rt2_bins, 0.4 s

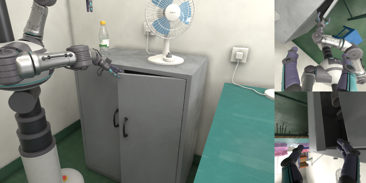R 416 112 385, 79 -21 -57, 27 96 2, 67, tips 0 -40 96, 8 38 97, -8 38 97. L 299 131 694, 0 0 -100, 0 -100 0, 83, tips 0 50 96, 8 -49 97, -8 -49 97. Camera 231 -818 677, 27 88 -38, 96 -29 0

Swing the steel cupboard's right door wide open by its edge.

0 141 125 118 128 128 129 50 128 128 128 128 128 128 128 128 128 128 128 128 128 128 128 0 128 128 128 128 128 128 128 128 128
